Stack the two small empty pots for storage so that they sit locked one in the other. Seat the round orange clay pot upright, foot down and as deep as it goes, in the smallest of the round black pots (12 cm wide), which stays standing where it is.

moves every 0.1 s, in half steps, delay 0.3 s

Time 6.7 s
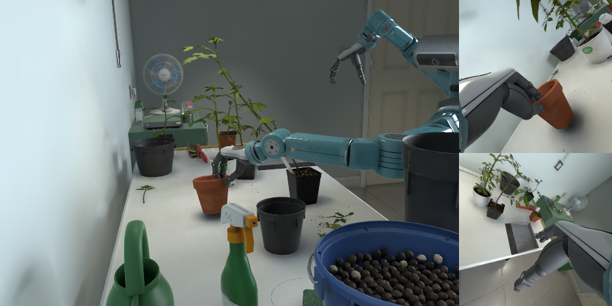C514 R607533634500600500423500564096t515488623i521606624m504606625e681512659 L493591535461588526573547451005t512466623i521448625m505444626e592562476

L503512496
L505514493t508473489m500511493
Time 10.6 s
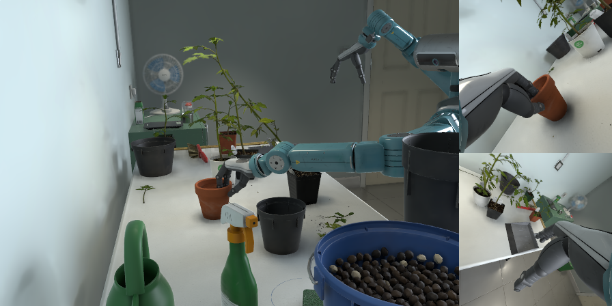C514 R607533634500600500423500564096t515488623i521606624m504606625e681512659 L495599533461588527572547449004t515465624i522446625m504445626e594561474

Lt504475489i500516492m500511494
Lt504473488i500518492m500512494
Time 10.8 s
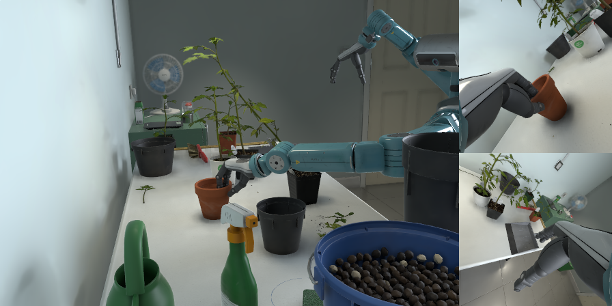C514 R607533634500600500423500564096t515488623i521606624m504606625e681512659 L495599533461588527572547449003t514464624i520446625m504445626e594561474

L500496498i498517492
L502490498t503479492i498512495m501510495
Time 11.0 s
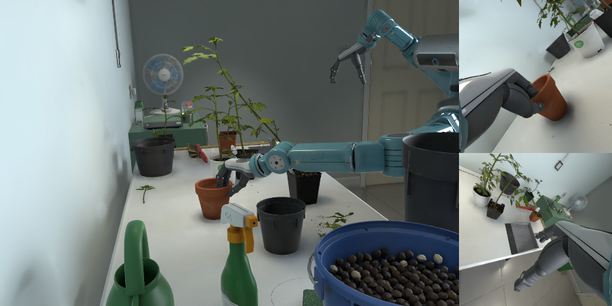C514 R607533634500600500423500564096t515488623i521606624m504606625e681512659 L495599533461588527572547449004t514465624i520446625m505445626e594561474

L503480496i500514494
L503466496t503475490i497515493m501511494
